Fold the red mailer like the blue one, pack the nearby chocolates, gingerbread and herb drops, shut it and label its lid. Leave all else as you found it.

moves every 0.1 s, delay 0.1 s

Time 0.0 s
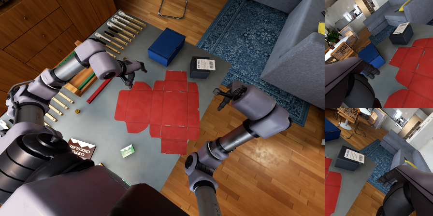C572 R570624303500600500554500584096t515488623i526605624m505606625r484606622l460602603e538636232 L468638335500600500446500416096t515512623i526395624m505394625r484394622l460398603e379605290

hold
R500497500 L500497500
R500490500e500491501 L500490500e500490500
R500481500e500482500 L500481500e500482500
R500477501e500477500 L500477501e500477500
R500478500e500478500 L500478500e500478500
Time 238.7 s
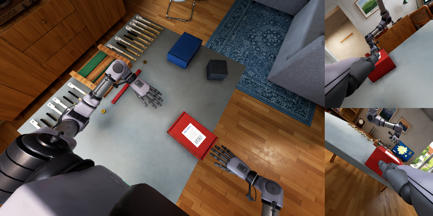C572 R585692233477595520429469563030t556604574i530643597m505654602r480645597l456622586e575632144 L477666317524595481424531558029t555396574i530358599m505347602r480355597l456378585e402636278

R485501514
R483500514
R485500512m500500499
R489500509 Li500498498
R494500505 Li500497497
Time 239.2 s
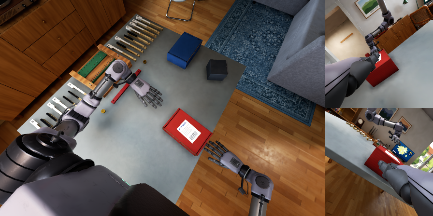C572 R578692239476595521429469563029t556604574i530643597m505653602r480645597l456622586e568638148 L477666317524595481424531558029t555396574i530358599m505347602r480355597l456378585e402636278

R503497497
R513494488 Li500498497
R520489484500499500500
R523485484501498501500
R523478486502496503500 Li500498498
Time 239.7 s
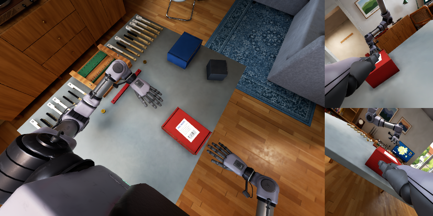C572 R584688234476595521428468562030t556604574i530643597m505653602r480645597l456622586e576630144 L477666317525595481424531558029t555396574i530357598m505347602r480355597l456378585e402636278

R522474487503494505500
R520475490504494505500 Li500498497
R517480492504495504500
R514484492503496504500 Li500501501
R512487494503496504500
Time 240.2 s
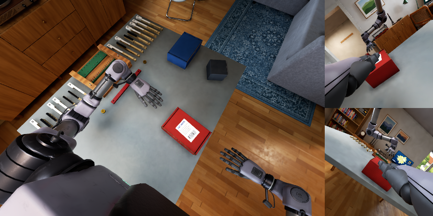C572 R594676229467591524426459553030t556604574i530643597m505653602r480645597l456622586e589618142 L477666317525595481424531558030t555396574i530355595m505347602r480355597l456378585e402636278

R507492497502498503500
R502497499
hold
hold
hold
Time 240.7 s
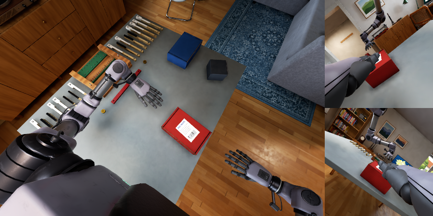C572 R596674228464590525426456551030t556604574i530643597m505653602r480645597l456622586e591617143 L477666317524595481424531558030t555396574i530356597m505347602r480355597l456378585e402636278

hold
hold
hold
hold
hold
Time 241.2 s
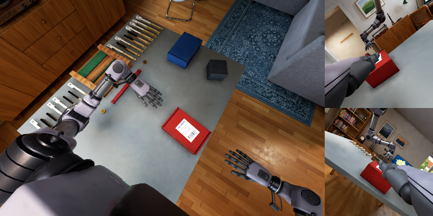C572 R596674228464590525426456551030t556604574i530643597m505653602r480645597l456622586e591617143 L477666317525595481424531558030t555396574i530356597m505347602r480355597l456378585e402636278

hold
hold
hold
hold
hold
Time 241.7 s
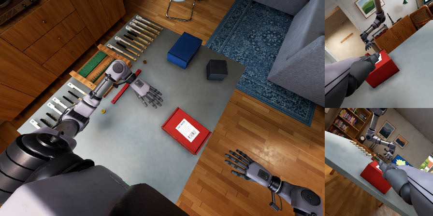C572 R596674228464590525426456551030t556604574i530643597m505653602r480645597l456622586e591617143 L477666317525595481424531558030t555396574i530356597m505347602r480355597l456378585e402636278

done
